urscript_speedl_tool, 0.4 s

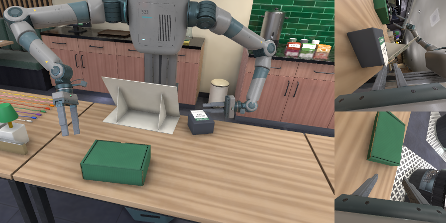R -382 564 810, 21 83 -51, -8 -51 -86, 90. L 243 632 1195, -99 10 2, -10 -100 1, 25. Base. Camera 724, 2 48 87, 100 -4 0

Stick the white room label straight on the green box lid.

speedl(in_tool([-0.003, 0.001, 0.002, 0.00, 0.00, 0.00]), a=5) # right
rq_move(76) # right
speedl(in_tool([-0.001, 0.004, 0.001, 0.02, 0.00, -0.01]), a=5) # left
rq_move(187) # left
set_base([0.000, -0.003, -0.003])
